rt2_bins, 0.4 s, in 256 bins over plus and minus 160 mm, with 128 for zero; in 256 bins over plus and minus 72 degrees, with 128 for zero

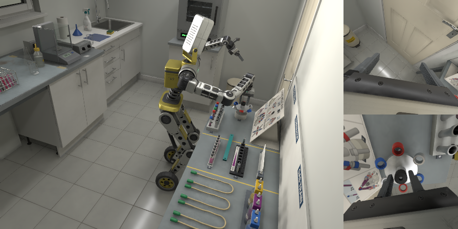R 486 0 909, 0 0 -100, -100 6 0, 42. L 432 475 1094, 66 26 -71, 37 -93 0, 110. Base. Camera 210 -1793 1886, -12 83 -55, 98 19 6

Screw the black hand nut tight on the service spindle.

0 128 129 128 128 128 148 158 128 128 128 128 128 128 0 128 128 128
